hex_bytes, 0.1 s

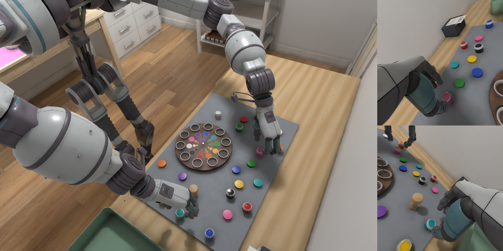R -97 752 288, 0 100 0, 97 0 -25, 46, tips 21 25 153, 30 91 155, 6 91 154. L 228 766 535, -1 100 1, -36 -1 93, 46, tips 21 -24 153, 30 -91 155, 6 -91 154. Base. Camera 846, -6 76 65, 100 8 0

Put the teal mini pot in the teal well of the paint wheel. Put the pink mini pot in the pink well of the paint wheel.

80280080C8008008009D48008008008008008008008008008008008008008008009CB800800800800800800800800800800800800
